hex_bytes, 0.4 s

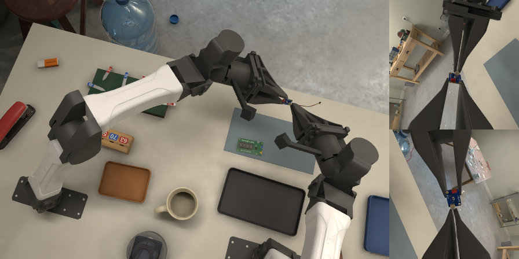R 243 740 242, -13 35 93, 34 -86 38, 4. L 210 731 263, 93 37 -8, -37 85 -37, 17. Camera 943, 1 97 25, 100 -1 0

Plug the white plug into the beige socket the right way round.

8178017FA8008227FDFFF800800800800800800E8A
